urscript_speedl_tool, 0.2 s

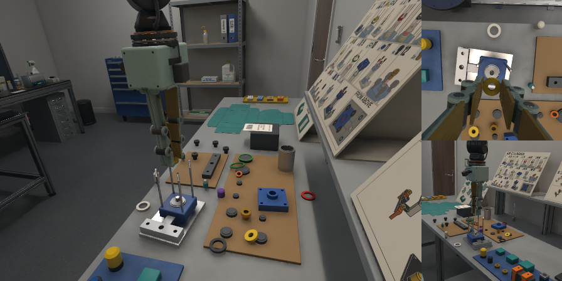R -108 259 506, 1 100 0, 36 0 93, 30. Camera 1248, -2 42 91, 100 5 0

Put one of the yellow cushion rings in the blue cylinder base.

speedl(in_tool([-0.001, -0.001, 0.109, 0.00, 0.00, 0.00]), a=5)
rq_move(223)
